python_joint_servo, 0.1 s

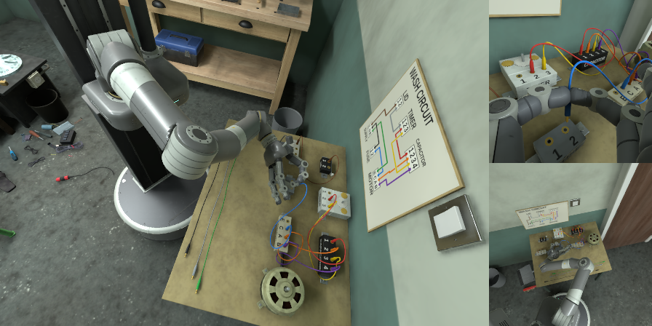R joints 12 89 58 116 62 -137 83, 645 244 85, 96 -16 -21, -15 -99 7, 0, tips 0 -12 159, 30 94 177, 0 7 161, -30 93 176. Torso joints 767. Base. Camera 706 -200 760, -31 45 -84, 71 70 11
arm.servo_j([0.207, 1.550, 1.017, 2.032, 1.084, -2.385, 1.445])
arm.gripper.move(0.000)
arm.move_thumb(0.000, -0.012, 0.159)
arm.move_index(0.030, 0.094, 0.177)
arm.move_middle(0.000, 0.007, 0.161)
arm.move_ring(-0.030, 0.093, 0.176)
torso.move(0.767)
base.move(0.000, 0.000, 0.000)

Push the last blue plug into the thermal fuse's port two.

arm.servo_j([0.205, 1.555, 1.012, 2.030, 1.082, -2.387, 1.449])
arm.move_thumb(0.000, -0.006, 0.154)
arm.move_middle(0.000, -0.003, 0.155)
arm.move_ring(-0.030, 0.094, 0.176)
